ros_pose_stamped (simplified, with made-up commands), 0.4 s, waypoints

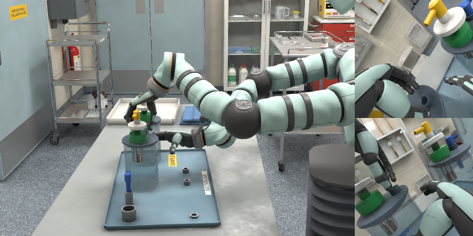R 624 187 114, 57 80 -21, 82 -58 0, 81, tips 13 -28 91, 18 107 92, 3 108 93. L 659 190 177, 0 9 -100, -100 2 0, 35, tips 13 -15 104, 18 -63 105, 3 -64 105. Base. Camera 222 1432 620, 25 -92 -30, -97 -25 -2
right_pose: {position: {x: 0.6236, y: 0.1866, z: 0.1136}, orientation: {x: -0.692, y: -0.356, z: -0.557, w: 0.289}}
right_gripper: {position: 0.0806}
right_thumb: {thumb_x: 0.0128, thumb_y: -0.0284, thumb_z: 0.0914}
right_index: {index_x: 0.0182, index_y: 0.1073, index_z: 0.0922}
right_middle: {middle_x: 0.0035, middle_y: 0.1079, middle_z: 0.0933}
left_pose: {position: {x: 0.6589, y: 0.1896, z: 0.1774}, orientation: {x: -0.700, y: 0.713, z: 0.031, w: 0.029}}
left_gripper: {position: 0.0354}
left_thumb: {thumb_x: 0.0127, thumb_y: -0.0154, thumb_z: 0.1043}
left_index: {index_x: 0.0179, index_y: -0.0633, index_z: 0.1053}
left_middle: {middle_x: 0.0033, middle_y: -0.0636, middle_z: 0.1055}
base: {forward: 0.0000, left: 0.0000, turn_left: 0.000}

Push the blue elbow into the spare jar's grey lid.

right_pose: {position: {x: 0.6509, y: 0.2208, z: 0.1045}, orientation: {x: -0.692, y: -0.356, z: -0.557, w: 0.288}}
right_thumb: {thumb_x: 0.0126, thumb_y: -0.0280, thumb_z: 0.0920}
right_middle: {middle_x: 0.0035, middle_y: 0.1079, middle_z: 0.0932}
left_pose: {position: {x: 0.6583, y: 0.1897, z: 0.1639}, orientation: {x: -0.700, y: 0.713, z: 0.032, w: 0.029}}
left_gripper: {position: 0.0350}
left_thumb: {thumb_x: 0.0124, thumb_y: -0.0158, thumb_z: 0.1046}
left_index: {index_x: 0.0179, index_y: -0.0631, index_z: 0.1052}
left_middle: {middle_x: 0.0033, middle_y: -0.0636, middle_z: 0.1054}
base: {forward: 0.0001, left: -0.0007, turn_left: -0.001}
